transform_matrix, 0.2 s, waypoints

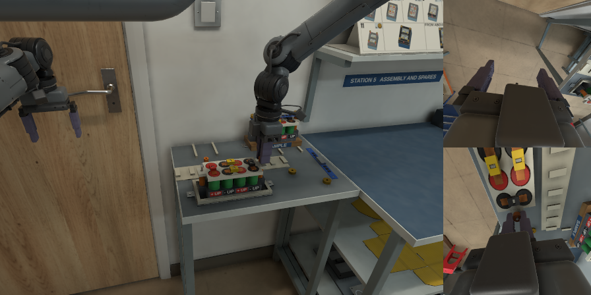R 263 -398 105, 0 0 -100, 100 -7 0, 16. L 418 146 174, 0 0 -100, 0 -100 0, 94. Base. Camera -325 -77 507, 83 -27 -49, -30 -95 2
right matrix: 0.067 0.998 -0.003 0.263 0.998 -0.067 0.000 -0.398 0.000 -0.003 -1.000 0.105; gripper: 0.016
left matrix: 1.000 0.000 0.000 0.418 0.000 -1.000 0.000 0.146 0.000 0.000 -1.000 0.174; gripper: 0.094
base: 0.000 0.000 0.000

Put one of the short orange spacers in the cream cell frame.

right matrix: 0.067 0.998 -0.003 0.263 0.998 -0.067 0.000 -0.400 0.000 -0.003 -1.000 0.104; gripper: 0.000
